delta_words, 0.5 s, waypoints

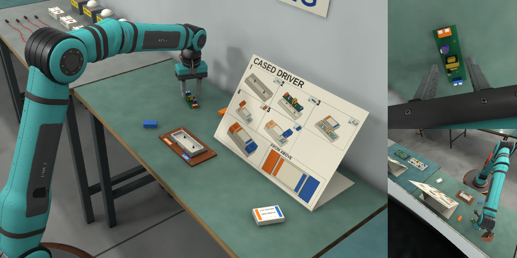R -1 790 1355, 0 100 0, -96 0 -29, 46. Camera 823, 1 58 82, 100 -1 0

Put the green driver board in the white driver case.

R left 1 down 7 tipaway 0 open 1
